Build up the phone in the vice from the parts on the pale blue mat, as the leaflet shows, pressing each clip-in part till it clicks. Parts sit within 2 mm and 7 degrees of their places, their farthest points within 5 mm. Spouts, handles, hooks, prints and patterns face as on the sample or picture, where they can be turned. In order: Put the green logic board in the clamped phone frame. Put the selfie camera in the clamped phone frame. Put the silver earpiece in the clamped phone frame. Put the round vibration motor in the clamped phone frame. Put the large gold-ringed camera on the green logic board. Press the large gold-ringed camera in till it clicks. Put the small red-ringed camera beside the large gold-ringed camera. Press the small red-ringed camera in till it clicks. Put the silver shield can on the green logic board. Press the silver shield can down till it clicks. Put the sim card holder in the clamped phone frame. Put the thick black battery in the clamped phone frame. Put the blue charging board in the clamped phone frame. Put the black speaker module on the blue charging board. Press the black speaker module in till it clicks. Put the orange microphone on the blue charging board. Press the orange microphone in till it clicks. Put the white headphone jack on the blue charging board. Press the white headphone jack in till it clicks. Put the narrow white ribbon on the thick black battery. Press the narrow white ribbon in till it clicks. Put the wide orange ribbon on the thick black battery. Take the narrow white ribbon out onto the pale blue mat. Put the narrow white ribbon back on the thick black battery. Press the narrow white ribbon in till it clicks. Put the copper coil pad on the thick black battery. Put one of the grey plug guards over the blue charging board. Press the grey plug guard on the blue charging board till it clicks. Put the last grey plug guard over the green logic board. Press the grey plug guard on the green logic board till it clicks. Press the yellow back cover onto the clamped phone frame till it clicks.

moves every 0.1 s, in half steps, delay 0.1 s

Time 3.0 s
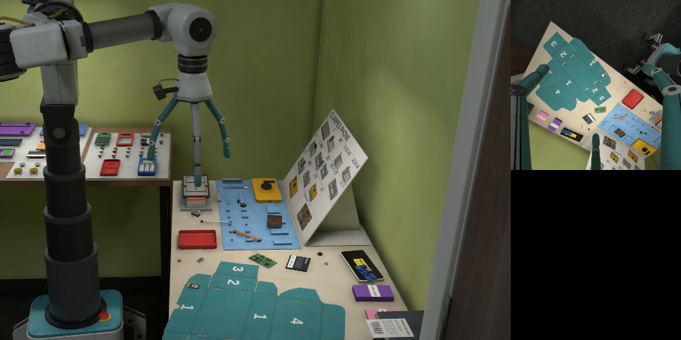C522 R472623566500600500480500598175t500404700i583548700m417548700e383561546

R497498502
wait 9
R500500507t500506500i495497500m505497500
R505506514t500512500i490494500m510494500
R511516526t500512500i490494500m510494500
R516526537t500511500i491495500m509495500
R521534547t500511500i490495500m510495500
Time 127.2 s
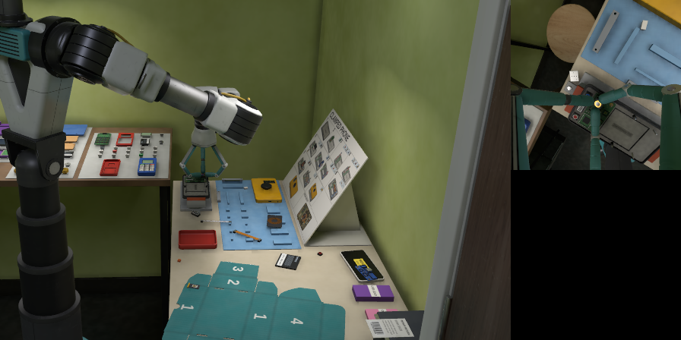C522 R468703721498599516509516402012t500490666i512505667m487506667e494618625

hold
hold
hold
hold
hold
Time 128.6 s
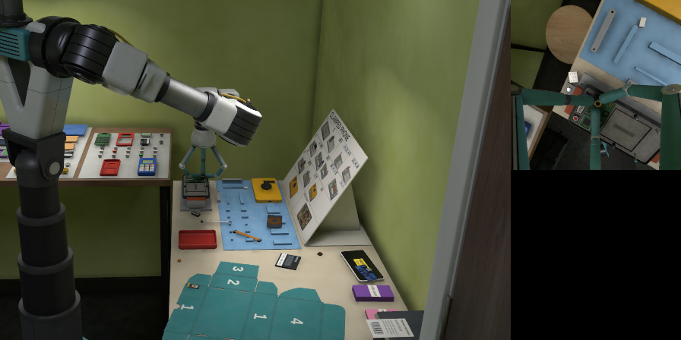C522 R468704721499599516506516401012t500490666i512505667m488506667e494618625

R496506499
hold
hold
hold
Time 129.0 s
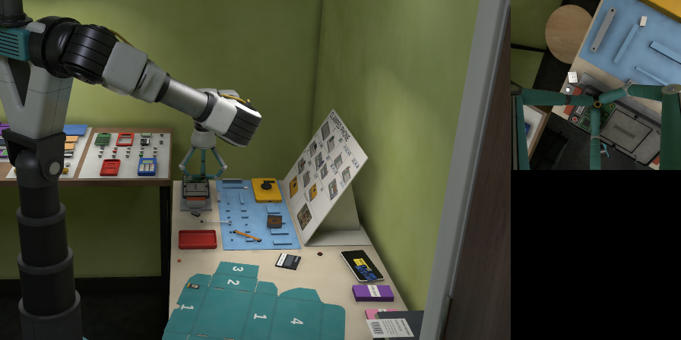C522 R468705721499599516506516401012t500490666i513505667m488506667e493619625

R498498500
R498496502t500498500i497501499m501500499
Rt500495501i501503500m499502500
Rt500493502i503504501m497503501
R496492499m496503501
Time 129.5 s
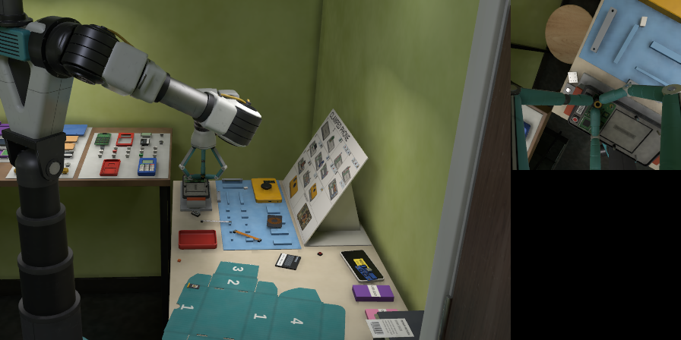C522 R468704721499599516506516401016t500486667i513507667m487507666e493619625

R498488500i503502501m497502501
R498484500t500499500i501501500m499501500
R498484500
hold
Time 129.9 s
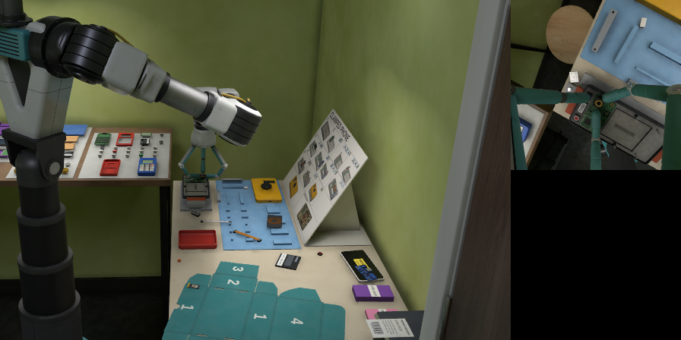C522 R468703721499599516506516401024t500482668i516509668m484509667e494618625

R498492500
hold
hold
hold
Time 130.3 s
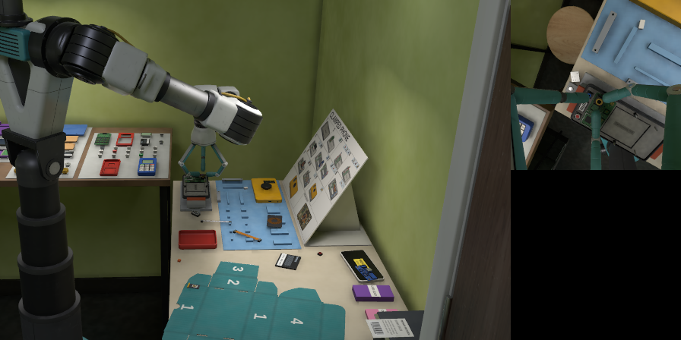C522 R468702721499599516506516401024t500482668i516509668m484509667e494618625

R499498496t500503500i497498500m502499500
R499498492t500505500i496497500m504497500
Rt500505500i496497500
Rt500505500i495497500m504498500
Rt500505500i495498500m504498500
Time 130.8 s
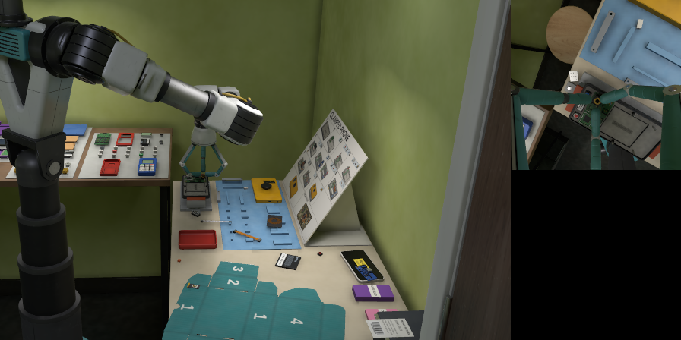C522 R468702720499599516506516401014t500487668i512506668m488507667e494618624

R496500499t500505500i495498500m504498500
R498506500t500505500i495497500m504498500
R498516500t500505500i496497500m504498500
R498522500t500504500i496497500m504498500
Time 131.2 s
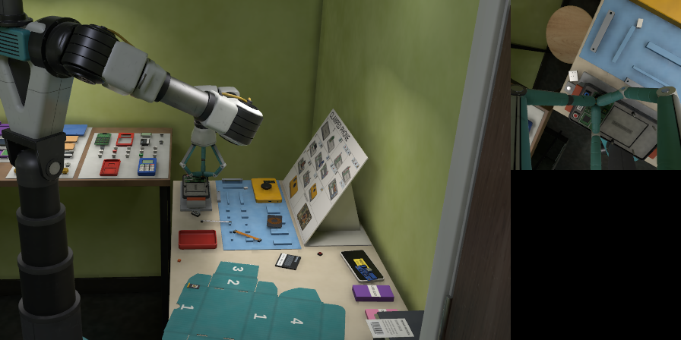C522 R468703720499599516506516401001t500494668i505503668m493504667e494618624

R496522499m504497500
R496526499t500501499i499499500m501499500
R496530499500500500500t500511493i488493493m511493493
R496530499t500520485i478487483m522487483
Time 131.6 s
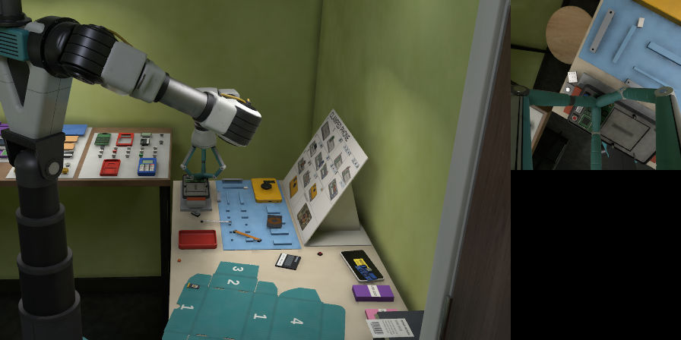C522 R468704721499599517506517402000t500495667i505503666m494504666e494619624

R496526497t500525481i471483477m529483478
R496516497t500522483m527483479
R496504497t500521485i471483480m527483481
R496492497
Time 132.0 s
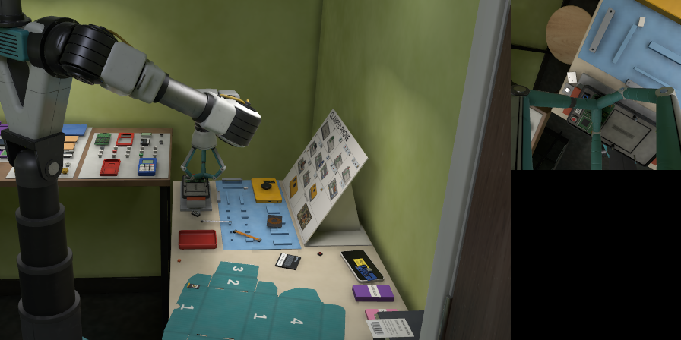C522 R468704721499599517506517402000t500498663i505503663m496504663e494619624

R496480497
R494480499m527484479
R496482499t500523483i471484478
Rt500521484i473485480m525485481
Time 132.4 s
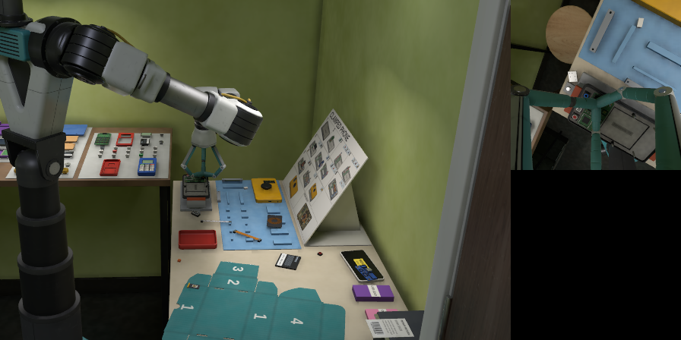C522 R468702720499599517506517402000t500498664i504502665m496503665e494618624

Rt500516488i478488485m520488486
Rt500512492i483491490m515492491
Rt500507495i488495494m510495495
Rt500503498i494498498m505498498
Rt500498500i500501501m499501501
R498500498i500501501m499501501
hold
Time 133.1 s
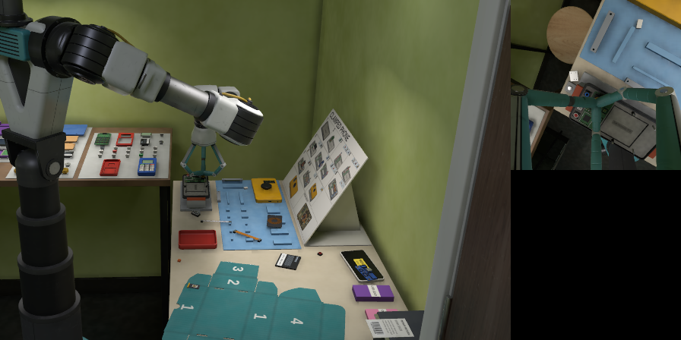C522 R468702720499599517506517402000t500494665i505504667m494504666e494618624

hold
Rt500497501i501501501m499501501
Rt500500501i499500501m502500501
Ri498499501
R498492500t500492501i508504500m493504501
R498482500t500486501i513507500m488507500
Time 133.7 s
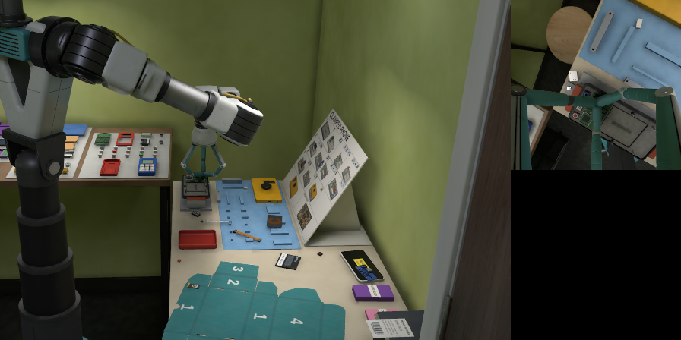C522 R468702720499599517506517402004t500491667i507505668m493506668e494618624

R504472486500504500500t500482501i516509500m485508500
R515468466498510500500t500488500i511507500m489506500
R529476440498518500500
R543488415496526499500i502501500
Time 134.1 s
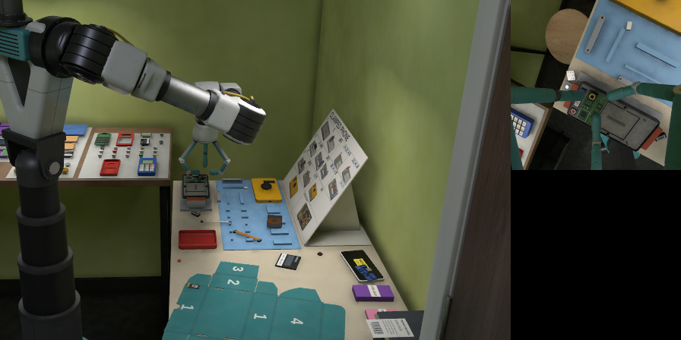C522 R471697715500599516500516401041t500473667i523514668m477514668e497615619

R552500397496532501500i500499499m499500499
R557506389494534501500t500501500m500499499
R560508386494534501500
R560510386494534501500
